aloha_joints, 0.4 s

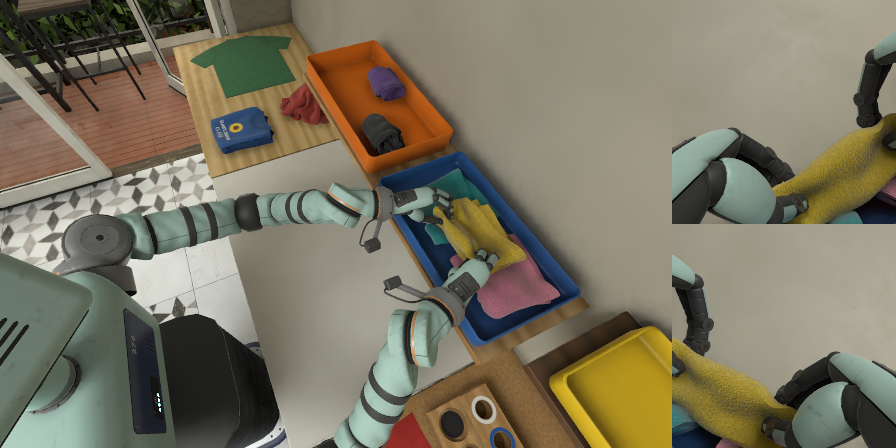R joints 64 16 -11 89 28 -64 52, 695 -58 1171, 66 37 -65, 70 0 71, 6, tips 15 34 103, 18 52 105, 4 53 105. L joints 67 24 -23 89 28 -63 65, 695 42 1171, 66 -37 -65, -71 -1 -71, 5, tips 16 -32 104, 18 -51 105, 3 -50 105. Torso joints 245. Base. Camera 368 -171 1696, 21 46 -86, 92 -39 1
[1.174, 0.412, -0.397, 1.545, 0.487, -1.092, 1.138, 0.06, 0.016, -0.032, 0.104, 0.018, -0.051, 0.105, 0.003, -0.050, 0.105, 1.110, 0.285, -0.199, 1.561, 0.492, -1.120, 0.901, 0.08, 0.015, 0.034, 0.103, 0.018, 0.052, 0.105, 0.004, 0.053, 0.105, 0.245, 0.000, 0.000, 0.000]

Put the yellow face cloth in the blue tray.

[1.152, 0.412, -0.395, 1.589, 0.477, -1.115, 1.147, 0.00, 0.016, -0.050, 0.096, 0.017, -0.036, 0.099, 0.003, -0.043, 0.102, 1.091, 0.281, -0.197, 1.603, 0.492, -1.150, 0.913, 0.00, 0.015, 0.049, 0.096, 0.017, 0.038, 0.100, 0.004, 0.048, 0.103, 0.245, 0.000, 0.000, 0.000]
